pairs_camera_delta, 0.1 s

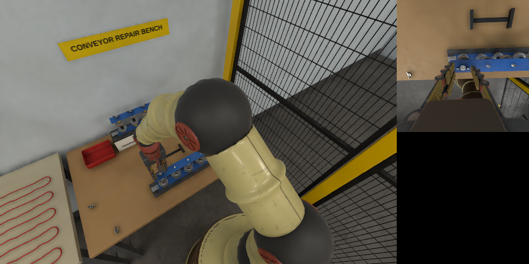R -180 184 841, 0 62 78, 83 -43 35, 44. Base. Camera 937, 0 -62 -78

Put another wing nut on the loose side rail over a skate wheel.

position x=-21 y=-5 z=-19 rotation rx=+0.0 ry=-4.6 rz=-5.9 | base forward=+0 left=+0 turn_left=+0.0
